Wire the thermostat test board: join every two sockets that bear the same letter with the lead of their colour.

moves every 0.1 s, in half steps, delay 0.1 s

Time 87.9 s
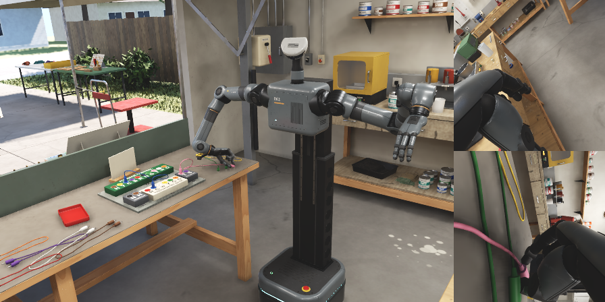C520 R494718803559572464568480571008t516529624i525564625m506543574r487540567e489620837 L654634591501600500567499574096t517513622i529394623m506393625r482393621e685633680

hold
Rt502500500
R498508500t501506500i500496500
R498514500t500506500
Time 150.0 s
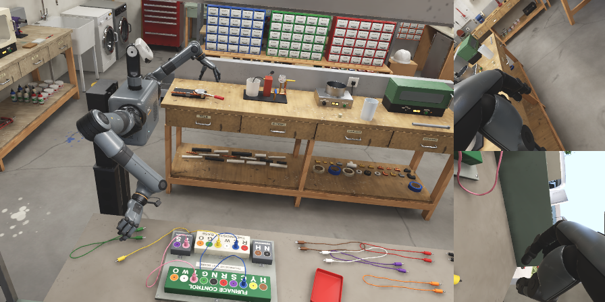C532 R417763498439572467526479406009t517529623i525565624m506544575r487540567e395657524 L488710796500600500400500509096t517513622i529394623m506393625r482393621e399710767

hold
hold
hold
hold
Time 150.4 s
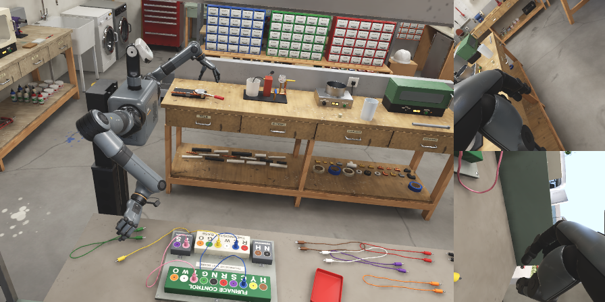C532 R417763498439572467526479406009t517529623i525565624m506544575r487540567e394657524 L489710796499600501400499509096t517513622i529394623m506393625r482393621e398710767

hold
hold
hold
hold
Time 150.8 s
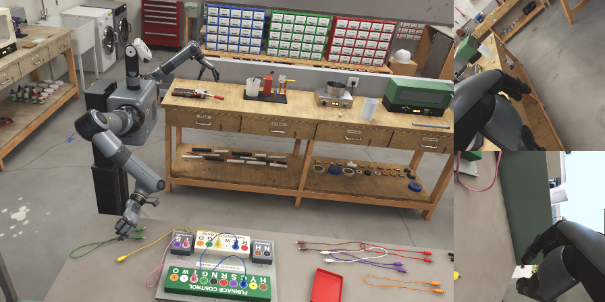C532 R416763499439572467526479406009t517529623i525565624m506544575r487540567e394657524 L488710796499600500400499509096t517513622i529394623m506393625r482393621e398710767

hold
R494544501
R494588501
R496608499
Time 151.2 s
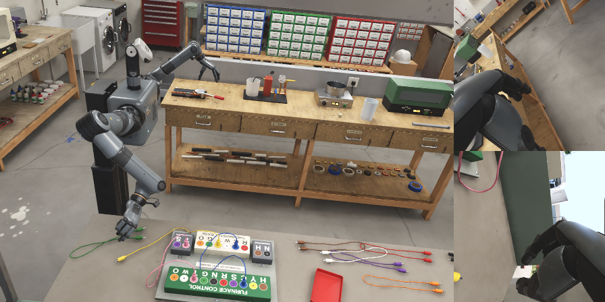C532 R416766499439572467526479406009t517529623i525565624m506544575r487540567e396660522 L488710797499600500400499509096t517513622i529394623m506393625r482393621e398710767

R497600500
R497562503500498500500
R497520503
hold
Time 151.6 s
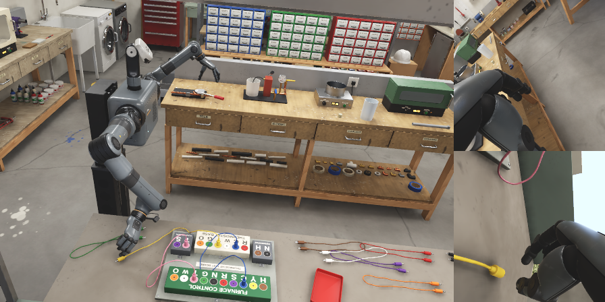C532 R416786499439572467526479406009t517529623i525565624m506544575r487540567e405676516 L489710796499600501400499509096t517513622i529394623m506393625r482393621e398710767

hold
hold
hold
R503500497
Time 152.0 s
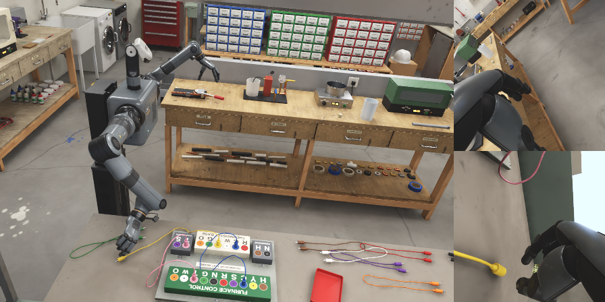C532 R415786499439572467526479406009t517529623i525565624m506544575r487540567e405676516 L488710797499600500400499509096t517513622i529394623m506393625r482393621e398710767

R503500497
hold
R500500500
hold
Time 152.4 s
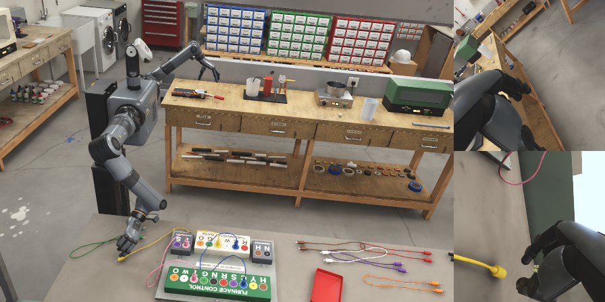C532 R416786499439572467526479406009t517529623i525565624m506544575r487540567e405676516 L488710796499600500400499509096t517513622i529394623m506393625r482393621e398710767

hold
R500502500
R502506501500502500500
R502508501
R503510503
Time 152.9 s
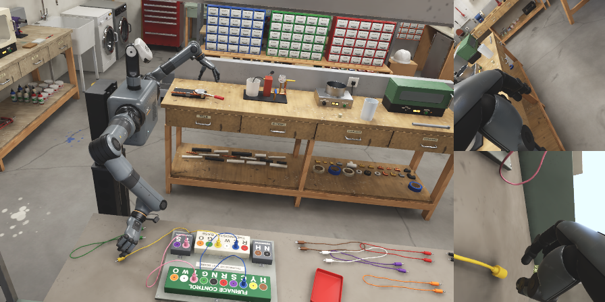C532 R416787499439572467526479406009t517529623i525565624m506544575r487540567e406677516 L488710796499600500400499509096t517513622i529394623m506393625r482393621e398710767

R503510503
R504508501500502500500
R504508501
R503510503
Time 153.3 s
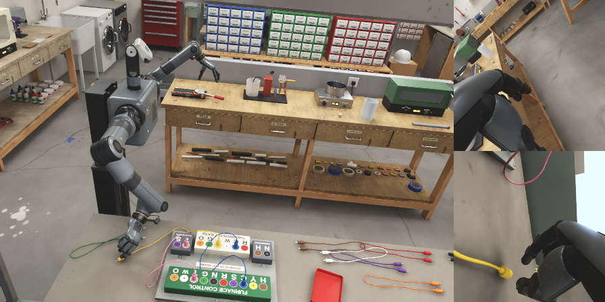C532 R416789499438572468525479406009t517529623i525565624m506544575r487540567e407679516 L488710796499600500400499509096t517513622i529394623m506393625r482393621e398710767

R502510501
R502508501500502500500
R502510501
R502510501
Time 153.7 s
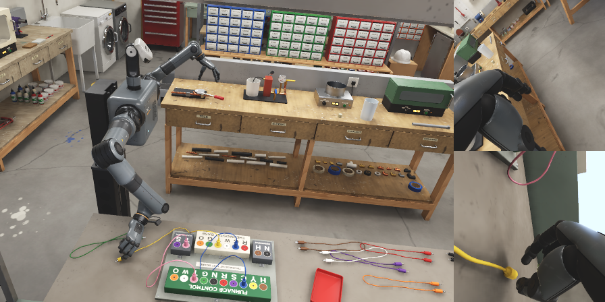C532 R417791499438572468524479405009t517529623i525565624m506544575r487540567e408681516 L488710796499600500400499509096t517513622i529394623m506393625r482393621e398710767

R500510500
R500512500
R500512500
R500512500
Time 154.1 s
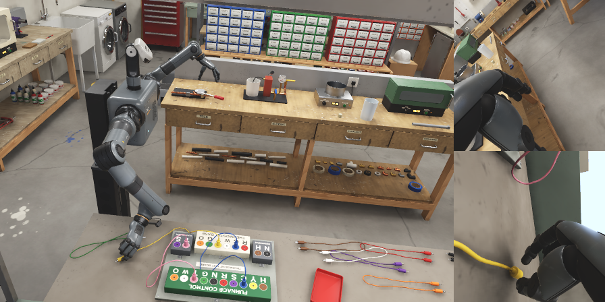C532 R417793500438572469524479405009t517529623i525565624m506544575r487540567e409683515 L488710796499600500400499509096t517513622i529394623m506393625r482393621e398710767

R500510500
R500510500
R500512500
R500512500
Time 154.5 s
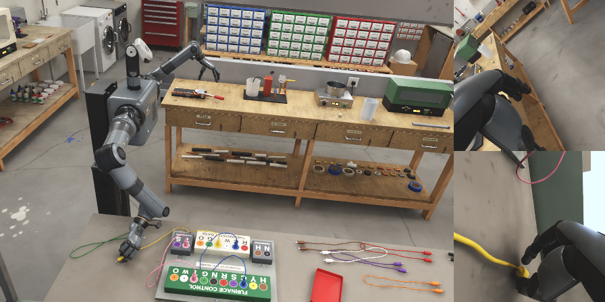C532 R417795500438572469524479405009t517529623i525565624m506544575r487540567e409685515 L488710796499600500400499509096t517513622i529394623m506393625r482393621e398710767

R498498499t502499501
Rt503498501
Rt502498501
hold
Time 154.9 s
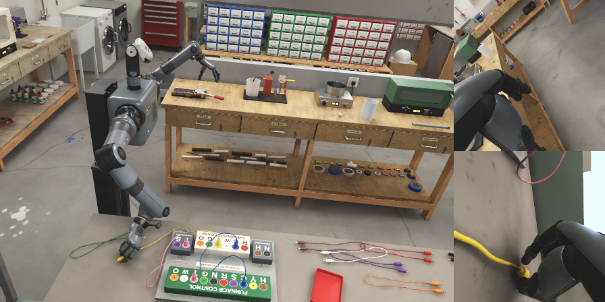C532 R417795500438572469524479405009t516529623i525565624m506544575r487540567e409685515 L488710796499600500400499509096t517513622i529394623m506393625r482393621e398710767

R500500500
hold
R500504500t501505500i500497500
R500512500t500505500
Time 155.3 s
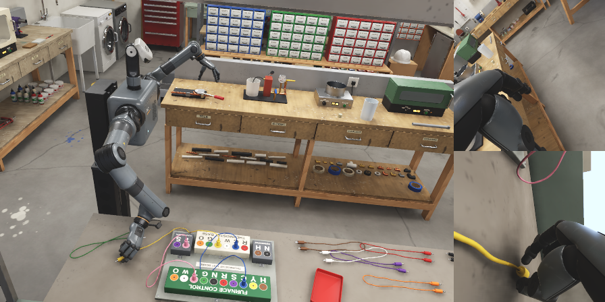C532 R417795500438572469524479405009t517529624i525565624m506544575r487540567e409685515 L488710797499600500400499509096t517513622i529394623m506393625r482393621e398710767

R500514500t501505500i500497501
R500512497t502505500i499497500
R498514496t503505500i500496500
R498514496t502503500i499494500
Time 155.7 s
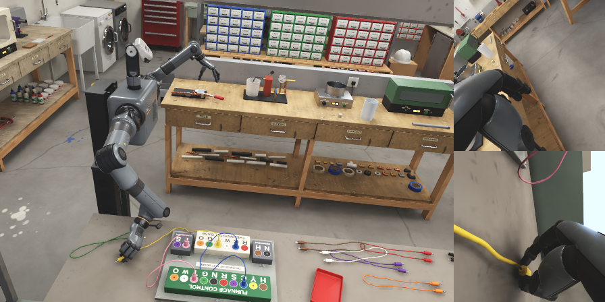C532 R417796500438572468524478405003t515533624i525562625m506544575r487540567e410686515 L488711797499600500400499509096t517513622i529394623m506393625r482393621e398710767

Rt503506498i500494498m500500499r500500499
Rt503513495i499488495m500500497r500500497
Rt504519493i499483492
Rt503517494m500500497r500500497
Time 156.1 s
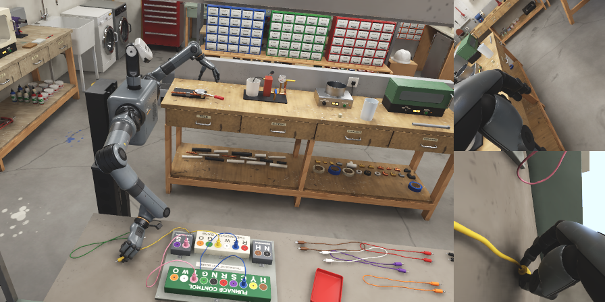C532 R417796500438572468524477405000t515535623i525560625m506544574r487540566e410687515 L488711797499600500400499509096t517513622i529394623m506393625r482393621e398710767

R497500500m500500497r500500497
R499478502m500500497r500500497
R498440499t505516494m500500497r500500497
R499404502t504510497i499489496m500500497r500500497
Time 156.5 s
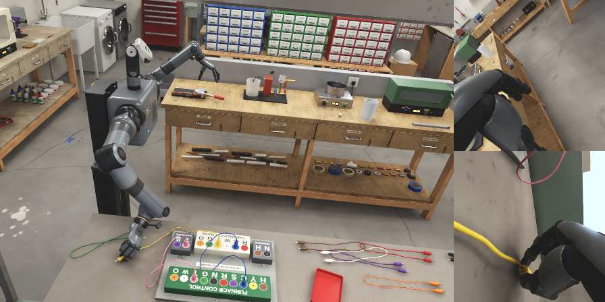C532 R417794500438572468524479405000t514537623i525560624m506544570r487540562e409684515 L488710796499600500400499509096t517513622i529394623m506393625r482393621e398710767

R499386504t504509498i499490497m500500497
R500384503502502501500t504510497i499488496m500500497r500501498
R500394500t504513496i499486495m500500497r500501498
R498410499t504515495i499485494
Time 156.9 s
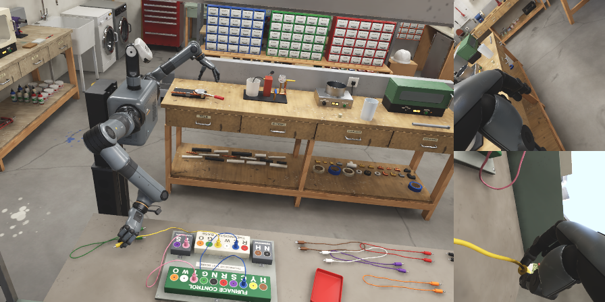C532 R417772500438572469524479405000t515536623i525560625m506544566r487540559e400665520 L488710797499600500400499509096t517513622i529394623m506393625r482393621e398710767

R500428500t504517494i499483494m500501498r500501499
R500446500
R500466500t504517494i499483493r500502499
Rt504512496i499488495
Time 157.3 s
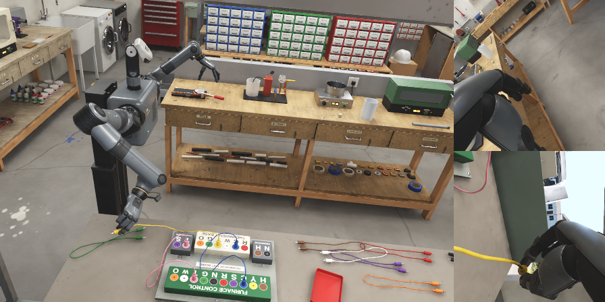C532 R417755500438572469524480405000t515536623i525560625m506545563r487542557e391651527 L488710796499600501400499509096t517513622i529394623m506393625r482393621e398710767

Rt503507498i499493497
Rt504507498
hold
hold
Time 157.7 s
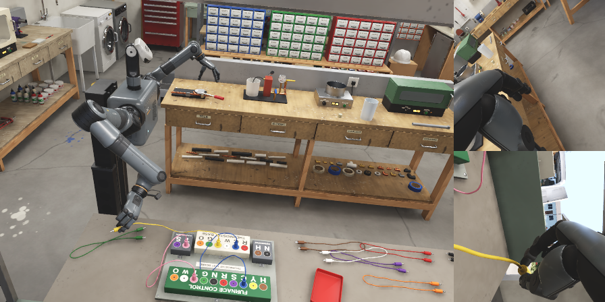C532 R417754500438572469524480405001t515536623i525560625m506545563r486543556e391650528 L488710796499600500400499509096t517513622i529394623m506393625r482393621e398710767

hold
R499498502
hold
hold
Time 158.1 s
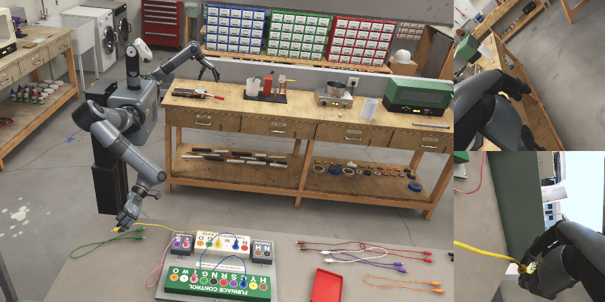C532 R417754500438572469524480405001t516535623i525560625m506545563r486543556e391650528 L488710796499600500400499509096t517513622i529394623m506393625r482393621e398710767

hold
Rt501508498 B502500500
R499500502 B508500500
B516500500
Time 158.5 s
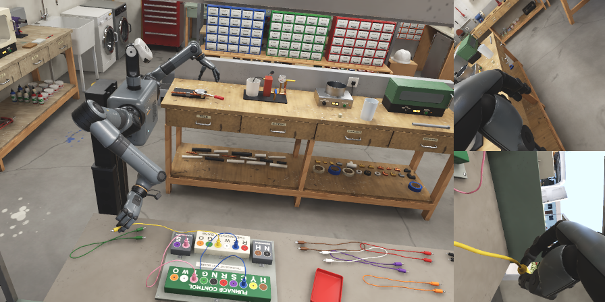C532 R417753500438572469524479405001t516535623i525560625m506545563r486543556e391650528 L488710796500600500400499509096t517513622i529394623m506393625r482393621e398710767

B525500500
B534500500
B542500500
B549500500
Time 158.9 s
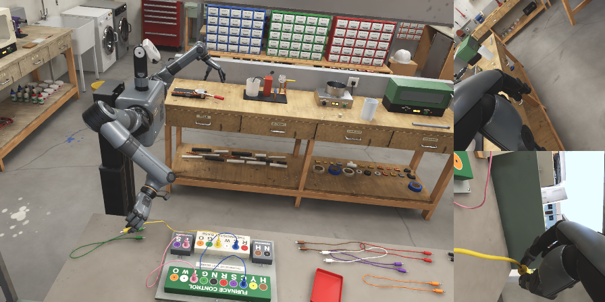C532 R429753499438572469524479405001t515535623i525560625m506545563r486543556e401650528 L500710795500600500400500509096t517513622i529394623m506393625r482393621e408710766

B554500501
B560500501
B564500501
B568500500
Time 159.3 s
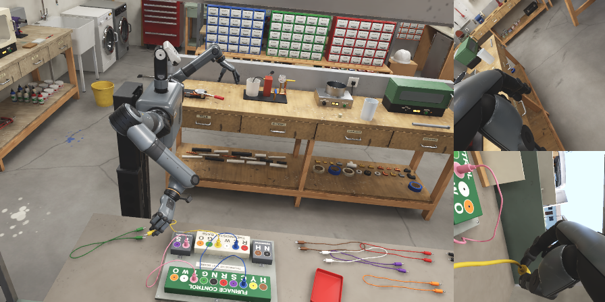C532 R453753497438572469524479405001t515535623i525560625m506545563r486543556e424650525 L524710793500600500400500509096t517513622i529394623m506393625r482393621e431710764

B570500500
B571500500
B570500501
B569500501
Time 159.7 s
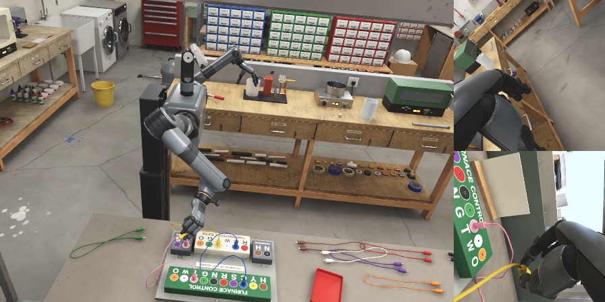C532 R484754494438572469524480405001t515535623i525560625m506545563r486543556e454650523 L555710791499600500400499509096t517513622i529394623m506393625r482393621e461710762

B568500501
B565500500
B560500500
B554500500
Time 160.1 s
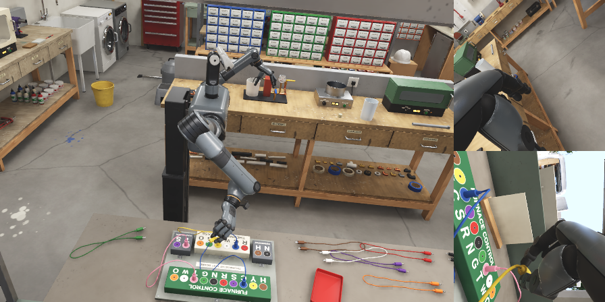C532 R513754492438572469524480405001t515535623i525560625m506545563r486543556e483650520 L583710788499600500400499508096t517513622i529394623m506393625r482393621e490710759

B548500501
B541500501
B534500500
B526500500
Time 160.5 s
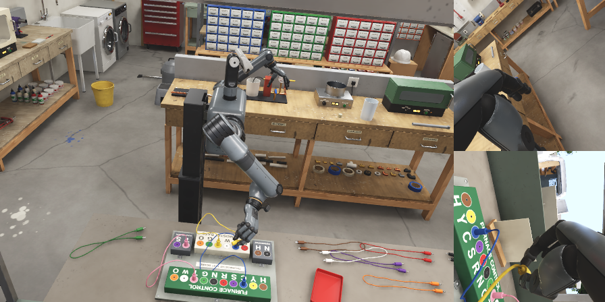C532 R533754490438572469524480405001t515535623i525560625m506545563r486543556e504650518 L603710787499600500400499508096t517513622i529394623m506393625r482393621e511710757

B517500500
B508500500
hold
hold
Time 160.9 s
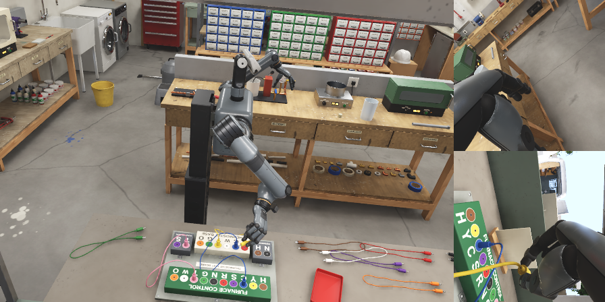C532 R540754489438572469524480405001t515535623i525560625m506545563r486543556e512650518 L609710786499600500400499508096t517513622i529394623m506393625r482393621e519710757

hold
hold
hold
hold
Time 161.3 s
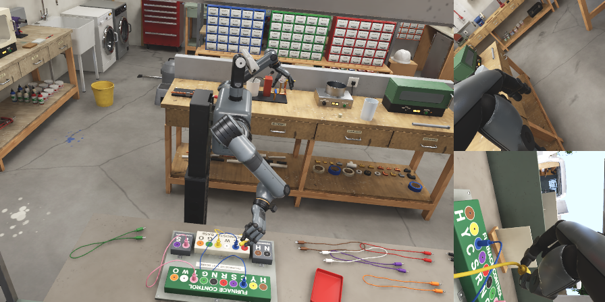C532 R539754489438572469524480405001t515535623i525560625m506545563r486543556e512650518 L608710786499600500400499508096t517513622i529394623m506393625r482393621e519710757

R498500499500502500500
R501500496500514500500
R506500489500528500500
R513500484500546500500
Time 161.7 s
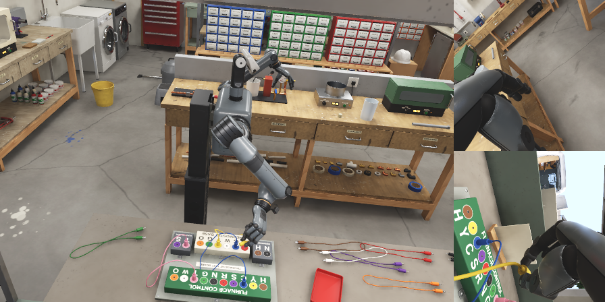C532 R539754489436572473518479404001t515535623i525560625m506545563r486543556e513651517 L608710786499600500400499508096t517513622i529394623m506393625r482393621e519710757

R515500481500558500500
R514500480500564500500
R508500481500566500500t501509497
R507500482498566499500
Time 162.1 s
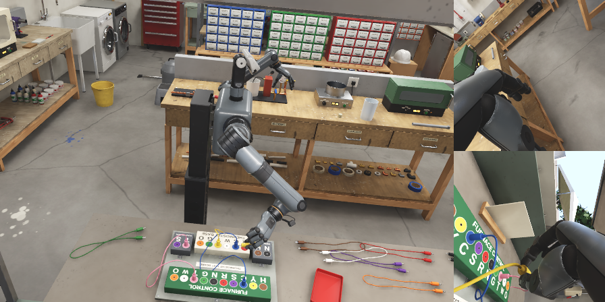C532 R541754486430572503475480405001t515535623i525560625m506545563r486543556e518658512 L609710786499600500400499508096t517513622i529394623m506393625r482393621e519710757

R505500484498564499500t501511496i499490497
R505498484497564495500t502512496i499488496
R503498484490562490500t503513495i499486495
R500496487482558481500t504514495i499484494
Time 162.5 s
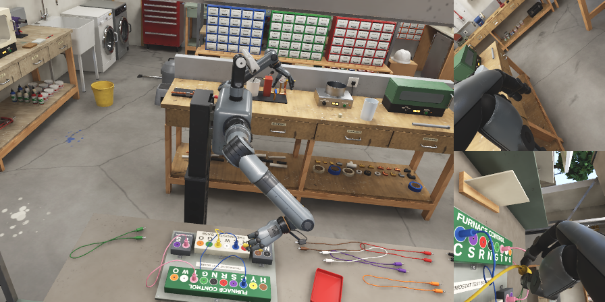C532 R543753483442574533433479429000t513537622i525560625m506545563r486543556e523665509 L609710786499600500400499508096t517513622i529394623m506393625r482393621e519710757

R498496490476554475500t505516494i499483493
R496496492472554475500
R498498493469554478500t505510497i499488496
R501500493468554482500t504506499i499493498
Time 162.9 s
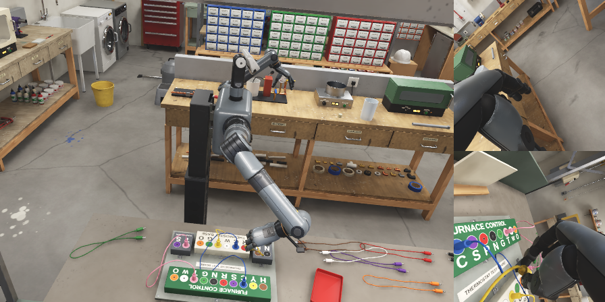C532 R544754482471588537407484466000t513537622i525560625m506545563r486543556e521663510 L608710786499600500400499508096t517513622i529394623m506393625r482393621e519710757

R502502494466554485500
R502502494465552489500
R503502497465552492500
R504502498463554495500
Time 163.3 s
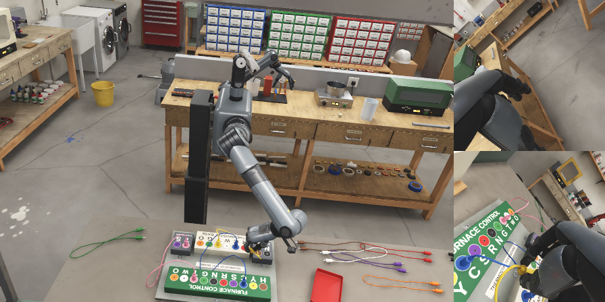C532 R545754480492598520401490508000t515536623i525560625m506545563r486543556e518659512 L609710786499600500400499508096t517513622i529394623m506393625r482393621e519710757

R505502497462554500500e490498502
R505502497463554504500
R508504496461552507500t503508498i499491497
R509506495457546512500t503507498i500492497
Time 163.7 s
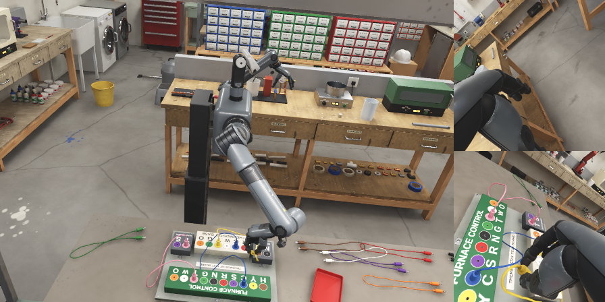C532 R546755478495600495413498548000t515536623i525560625m506545563r486543556e516658512 L608710786499600500400499508096t517513622i529394623m506393625r482393621e519710757

R512506494452538518500t503509497i499490496
R515508494448526523500t502507498i499492498
R516512493445516527500
R515528491443506529500
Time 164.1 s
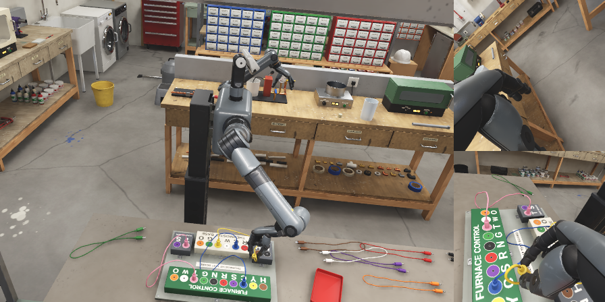C532 R548756476478590463426509567000t515536623i525560625m506545563r486543556e519660511 L608710786499600500400499508096t517513622i529394623m506393625r482393621e519710757

R515546491449502528500t502508498i499491497
R509566495466500519500t503508498
R503578497t503507498i500492497
R498570499t503510497i499489496
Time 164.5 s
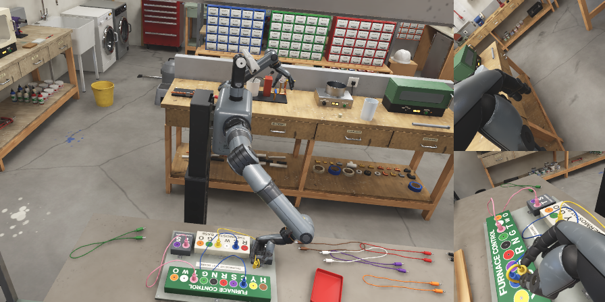C532 R550767474463570439425517564000t515536623i525560625m506545563r486543556e528672506 L609710786499600500400499508096t517513622i529394623m506393625r482393621e519710757

R497550500498500499500t503512496i499487495
R499526502t503514496i499486495
Rt502508498i499491497
Rt503508498
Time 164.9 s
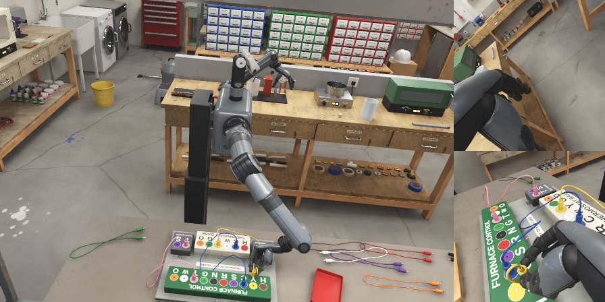C532 R550776474463569438426518564000t515536623i525560625m506545563r486543556e531680505 L608710786499600500400499508096t517513622i529394623m506393625r482393621e519710757

hold
hold
R499500494498500499500
R499502492497500495500
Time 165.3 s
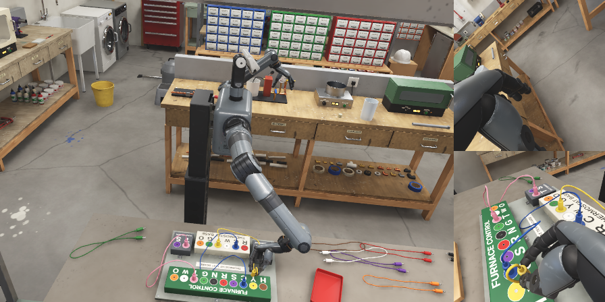C532 R550776474464570438426518564000t515536623i525560625m506545563r486543556e531680505 L609710786499600500400499508096t517513622i529394623m506393625r482393621e519710757

R500502490497500495500
R499502492497500495500
R499502489495500493500
R499502489495500493500
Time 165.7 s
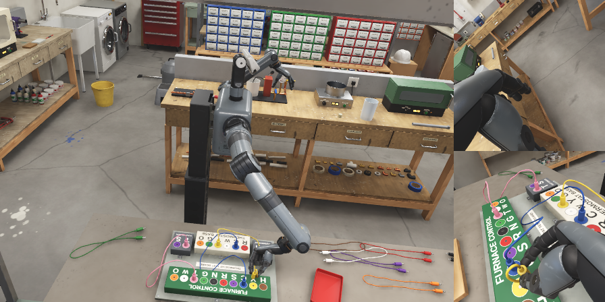C532 R550777471466569436427523564000t515536623i525560625m506545563r486543556e531679505 L609710786499600500400499508096t517513622i529394623m506393625r482393621e519710757

R500502490495500496500
R499502492495500496500
R499502492495500493500
R499502489495500493500
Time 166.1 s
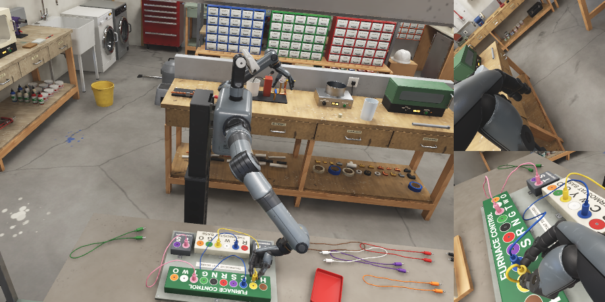C532 R550777469469568434428528563000t515536623i525560625m506545563r486543556e530678505 L609710786499600500400499508096t517513622i529394623m506393625r482393621e519710757

R499502489497500495500
R499504492497500495500
R499506494
R500508497
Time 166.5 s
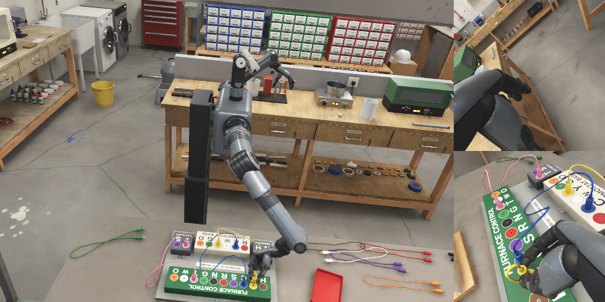C532 R550778467472567432429533562000t515536623i525560625m506545563r486543556e529677505 L608710786499600500400499508096t517513622i529394623m506393625r482393621e519710757

R500508500
R502506501
R500506500
R500506500
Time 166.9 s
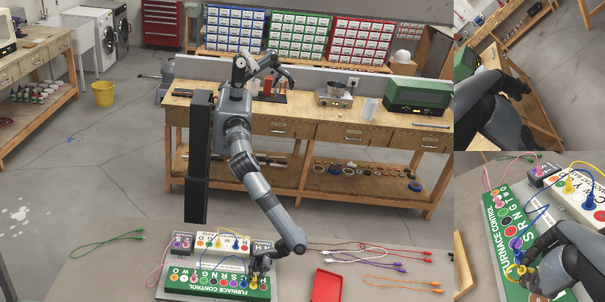C532 R550779467472567432429533562000t515536623i525560625m506545563r486543556e530678505 L609710786499600500400499508096t517513622i529394623m506393625r482393621e519710757

R500506500
R500508500t502510497i499489496
R498500499t503513496i499487495
hold
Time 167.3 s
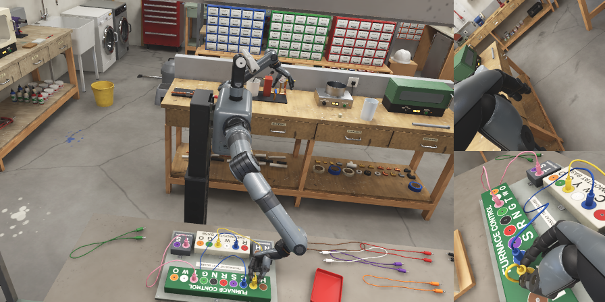C532 R550780467472567432429533562000t515536623i525560625m506545563r486543556e530679505 L608710786499600500400499508096t517513622i529394623m506393625r482393621e519710757

hold
R500500500
hold
hold
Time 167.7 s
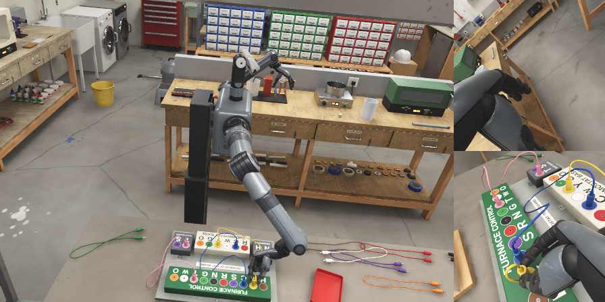C532 R550780467472567432429533562000t515536623i525559625m506545563r486543556e530679505 L608710786499600500400499508096t517513622i529394623m506393625r482393621e519710757

Rt502508498i499492498
hold
R500504500i499491497
Rt502509498
